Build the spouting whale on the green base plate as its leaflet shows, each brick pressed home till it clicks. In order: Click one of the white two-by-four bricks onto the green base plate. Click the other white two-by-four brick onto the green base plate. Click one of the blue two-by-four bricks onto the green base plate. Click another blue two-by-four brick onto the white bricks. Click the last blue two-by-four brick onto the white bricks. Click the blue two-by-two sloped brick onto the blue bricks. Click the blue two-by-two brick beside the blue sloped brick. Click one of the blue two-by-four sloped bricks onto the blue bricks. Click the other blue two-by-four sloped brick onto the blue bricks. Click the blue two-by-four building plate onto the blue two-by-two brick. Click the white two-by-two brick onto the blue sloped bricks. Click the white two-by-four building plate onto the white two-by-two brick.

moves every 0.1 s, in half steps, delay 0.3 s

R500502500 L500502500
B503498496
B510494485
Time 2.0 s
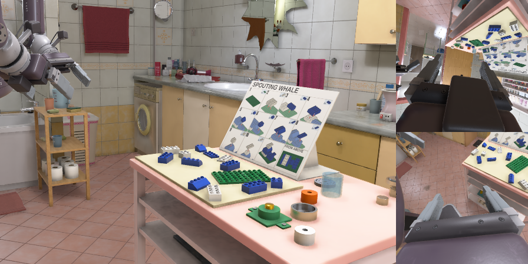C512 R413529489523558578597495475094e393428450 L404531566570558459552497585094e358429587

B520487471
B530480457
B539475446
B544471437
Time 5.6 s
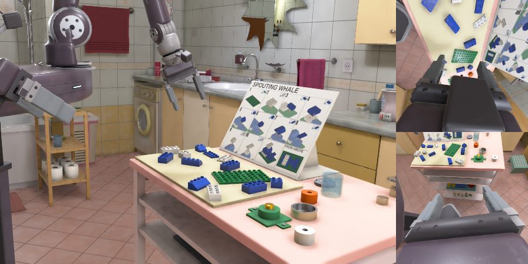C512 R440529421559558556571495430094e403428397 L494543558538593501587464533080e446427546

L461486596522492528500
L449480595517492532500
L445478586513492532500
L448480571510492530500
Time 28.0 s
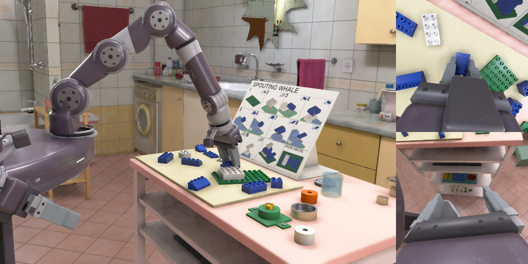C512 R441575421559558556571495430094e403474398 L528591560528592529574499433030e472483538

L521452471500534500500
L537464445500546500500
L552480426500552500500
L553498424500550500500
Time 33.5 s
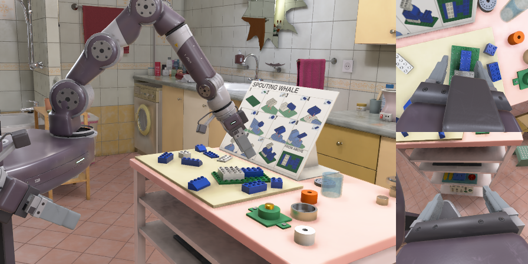C512 R440575421559558556571495430094e403474399 L538575542553585506514499401079e463475535

L468494513503506492500
L453496525502508489500
L423496543501514487500
L398502556500520488500
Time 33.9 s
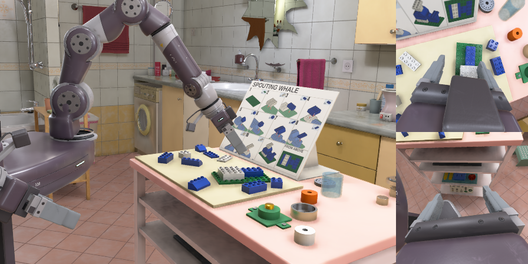C512 R440575421559558556571496430094e403474398 L531573545559580504510498400079e453475537

L393508560499520494500
L392516562501520503500
L391520563501520513500
L392524562503520521500
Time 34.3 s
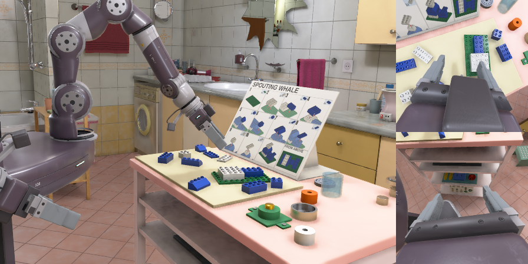C512 R440575421559558556571495430094e403474398 L516572553567574499499499400079e440473541

L396530559505520529500
L409534554507518530500
L429536545508514529500
L449534532508510524500
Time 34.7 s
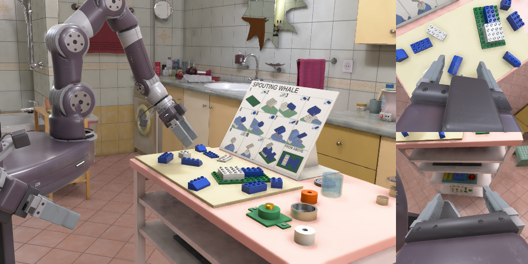C512 R440575421559558556571495430094e403474398 L494574566561578490484499401079e433470550

L471532520505508518500
L487524509502504511500
L495512504
hold
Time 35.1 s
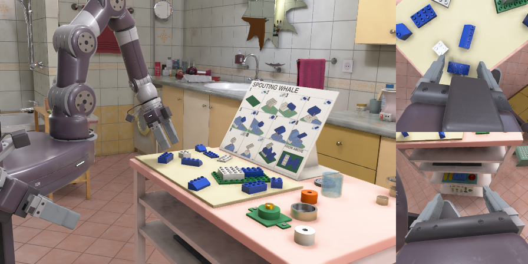C512 R440575421559558556571495430094e403474398 L479580574546588487474500404079e433469557

hold
hold
hold
hold
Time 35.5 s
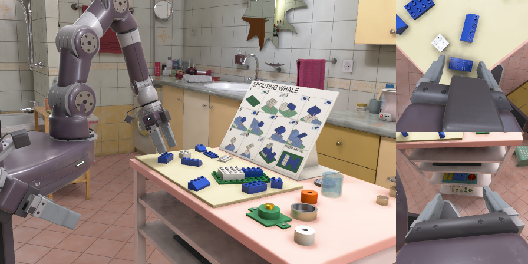C512 R440575421559558556571495430094e403474398 L476584576540591487471499404079e434470559

L501504498
hold
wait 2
Re506498483 L499512502502500501500e513498513
L499522502502502501500e517506518
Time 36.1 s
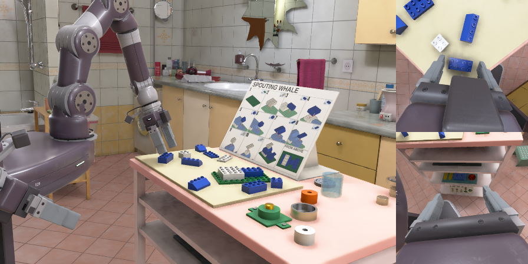C512 R440575421559558556571495430094e403474398 L476584575539591488471499404079e434470559

L497528501
L497528498
L498520499
L500512500
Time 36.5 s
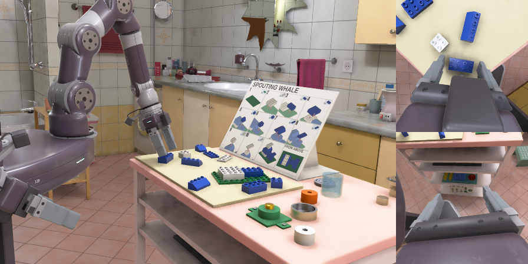C512 R440575421559558556571495430094e404473396 L476586576539591488471500404079e436471561

L500506500
hold
hold
L500502500500500500473
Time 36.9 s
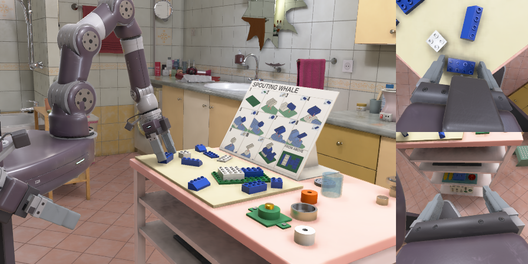C512 R440575421559558556571495430094e404473396 L476590576539591488470500404079e438474563

hold
hold
hold
hold
hold
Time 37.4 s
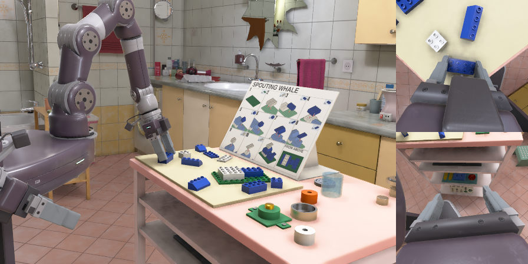C512 R440575421559558556571495430094e404473396 L476590576539591488470500404062e438474563

L503484499500504500500
L509466494500512500500
L527458472500522500500
L549458453500532500500
L567468439500542500500
L578480429498546499500
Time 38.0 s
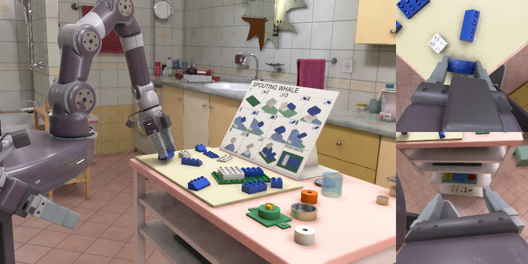C512 R440575421559558556571495430094e404473396 L477587575538591487467500406062e437472561

L584488423498546499500
L584494423498546499500
L583500422498548499500
L584502420497548498500
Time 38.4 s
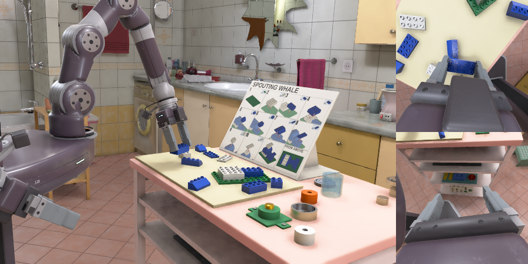C512 R440575421559558556571495430094e404473396 L490579563532592477441500419062e443469554

L583504422497546498500
L580506426499546497500
L573508433499542497500
L563510443497534498500
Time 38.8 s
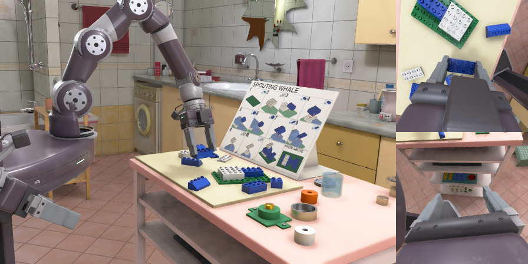C512 R440575421559558556571495430094e404473396 L507579546522592467417499444062e455473549

L545514460497524498500
L528516475498516499500
L512510489498510499500
L502504497
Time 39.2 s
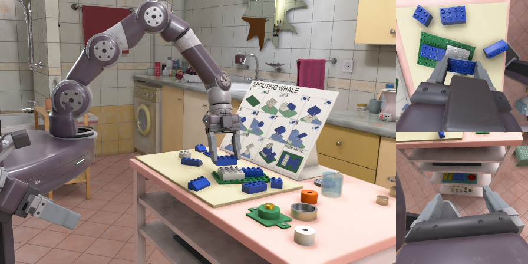C512 R441575421559558556571495430094e404473396 L523580532511591461404500472062e468481544

hold
hold
hold
hold
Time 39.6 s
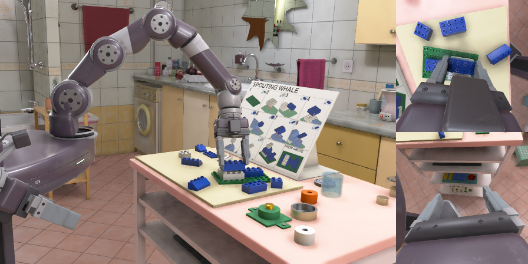C512 R441575421559558556571495430094e404473396 L527581529508591459402500480062e471485543

hold
L497500501
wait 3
L499504497
L499506497502498501500
L499508497
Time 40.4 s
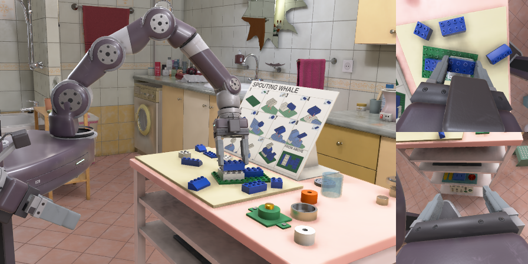C512 R440575421559558556571495430094e404473396 L526581529508591459402500480062e471485543

L498508499500500500500
L498506499
hold
hold
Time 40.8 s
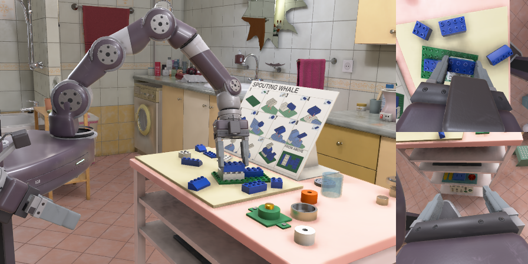C512 R441575421559558556571495430094e404473396 L526582528508591460402499479062e472485542

L500510500
L500518500
L501524498502500501500
L499530497
L500530496
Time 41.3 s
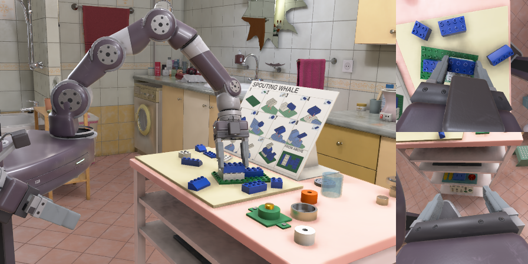C512 R440575421559558556571495430094e404473396 L526583528508591460402500480062e472485542

L500534496
hold
hold
hold
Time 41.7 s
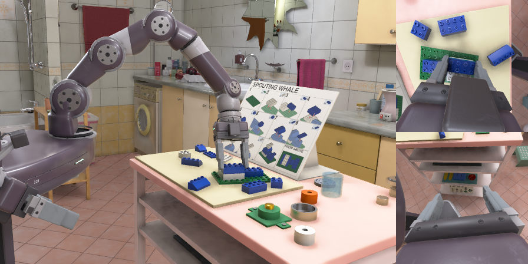C512 R440575421559558556571495430094e404473396 L526584528508591460402500480062e473486542

L501520498
L500508500502500501510
L499504502
hold
hold
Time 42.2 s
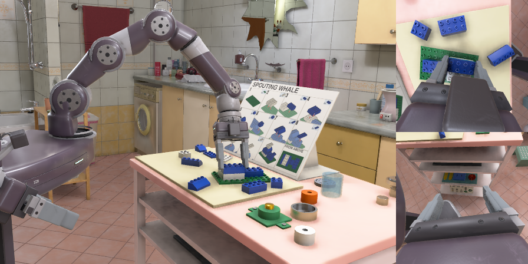C512 R440575421559558556571495430094e404474396 L526584528508591460402500479062e473486543

L500496500
L500482500500498500500
L502464497500496500500
L511448483501486498500
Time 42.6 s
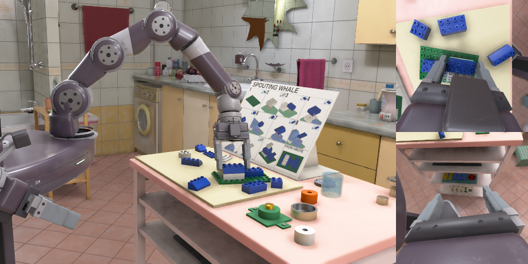C512 R441575421559558556571496430094e404473396 L526584528508591460402499480072e472486542

L524448466499476497507
L541476443498470499500
L553510427500468500500
L550534432500468500500
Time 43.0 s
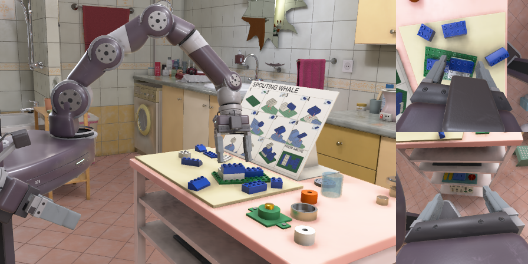C512 R441575421559558556571495430094e404473396 L527579527509592461403499477072e469482541

L539544446499472497500
L522542469499480497500
L509532486498488499500
L502520497498494499500
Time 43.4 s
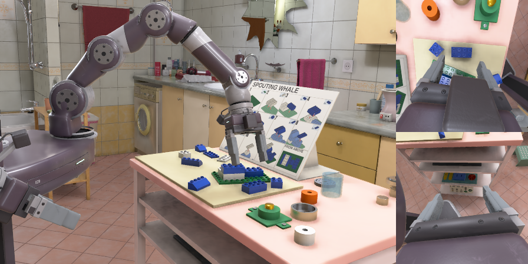C512 R441575421559558556571495430094e404473396 L537577513518592465412500453079e472484533

hold
hold
hold
L492512505
